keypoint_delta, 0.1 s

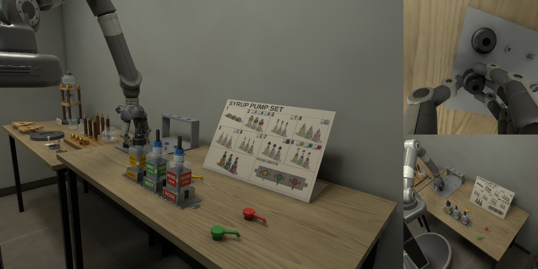R -294 330 1196, 4 100 5, 56 -6 83, 38, tips 0 -25 174, 30 12 174, 0 36 179, -30 18 175. Base. Camera 381, 1 23 97, 100 -3 0

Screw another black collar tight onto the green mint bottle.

R514470474508499510485501490t500523491i500499500m500468491r500492498
